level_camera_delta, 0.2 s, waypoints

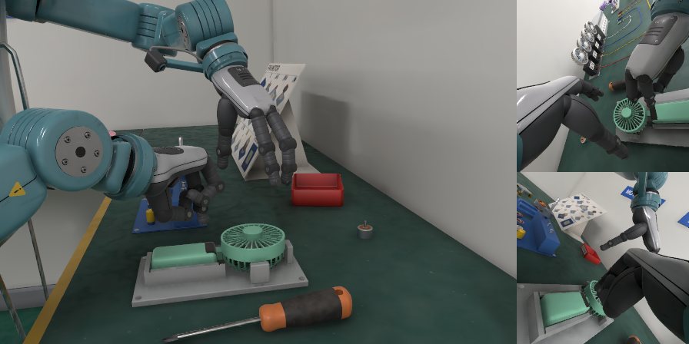R -77 193 500, 27 89 37, 52 -46 72, 0, tips 21 44 80, 17 48 124, 6 44 74. L -16 142 547, 0 100 0, -68 0 74, 96, tips 15 12 123, 24 -105 124, 6 -106 125. Base. Camera 278, -1 26 97, 100 3 0

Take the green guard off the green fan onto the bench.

R499502506501498499500t500500500i500499500m500500500 L501517486500518500500i499500500m500500500 B500500500
